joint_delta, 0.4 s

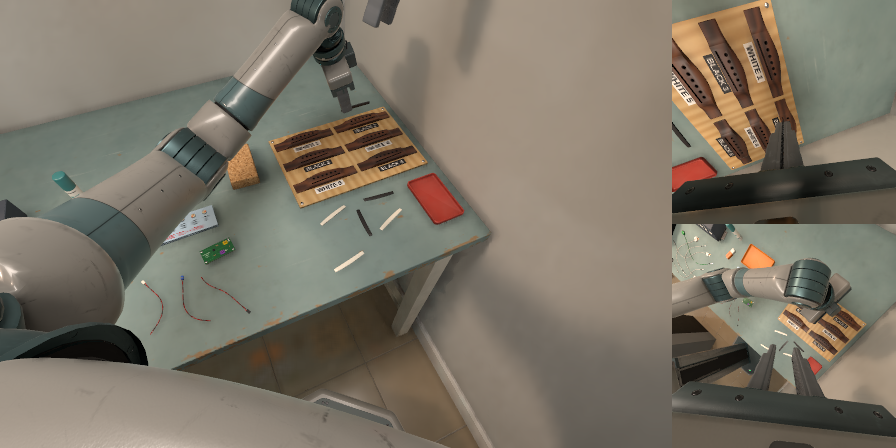R joints 109 -5 -97 45 128 -96 162, 655 118 371, -24 20 -95, 90 -31 -29, 30. L joints 53 19 -32 77 39 -96 150, 791 203 89, 31 -13 -94, 81 55 19, 2. Torso joints 722. Camera 125 22 634, 52 16 -84, 29 -96 0

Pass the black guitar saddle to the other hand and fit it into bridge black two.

R500499500501500500501500 L560419508266493519528498
